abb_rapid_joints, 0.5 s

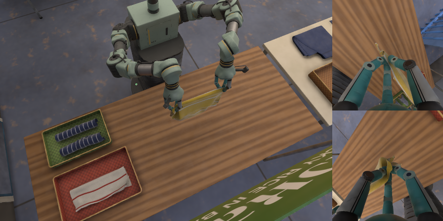R joints 115 21 -84 66 133 -122 -108, 633 -145 336, 34 -1 -94, -91 -27 -33, 2, tips 0 -5 148, 8 7 148, -8 7 148. L joints 129 16 -115 64 -95 97 12, 634 127 334, 34 -1 -94, 94 -1 34, 0, tips 0 9 148, 3 -6 149, -7 -5 148. Torso joints 253. Base. Camera 937 -344 1203, -34 16 -93, 42 91 1
T_ROB_R: MoveAbsJ [114.7,21.1,-84.3,66.2,132.7,-122.4,-107.8], vmax, fine, tool0;
T_ROB_R: g_MoveTo 1.6;
T_ROB_R: Set_thumb [0.0,-5.5,148.3];
T_ROB_R: Set_index [7.8,6.9,148.1];
T_ROB_R: Set_middle [-8.2,6.7,147.9];
T_ROB_L: MoveAbsJ [128.7,16.1,-114.9,64.5,-94.5,96.9,12.4], vmax, fine, tool0;
T_ROB_L: g_MoveTo 0.0;
T_ROB_L: Set_thumb [0.0,9.1,148.4];
T_ROB_L: Set_index [3.3,-5.6,148.8];
T_ROB_L: Set_middle [-6.7,-5.1,148.2];
Set_torso [253.5];
Set_base [0.0,0.0,0.0];

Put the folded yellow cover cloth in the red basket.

T_ROB_R: MoveAbsJ [114.7,21.2,-84.2,66.3,132.7,-122.4,-107.7], vmax, fine, tool0;
T_ROB_R: g_MoveTo 19.9;
T_ROB_R: Set_thumb [0.0,16.3,135.1];
T_ROB_R: Set_index [-16.5,-10.0,129.9];
T_ROB_R: Set_middle [14.4,-8.5,130.4];
T_ROB_L: MoveAbsJ [128.7,16.2,-115.0,64.5,-94.6,96.9,12.4], vmax, fine, tool0;
T_ROB_L: g_MoveTo 23.1;
T_ROB_L: Set_thumb [0.0,-13.3,135.6];
T_ROB_L: Set_index [-21.8,12.0,128.0];
T_ROB_L: Set_middle [17.5,10.4,129.3];
Set_base [-0.2,-105.4,-0.3];
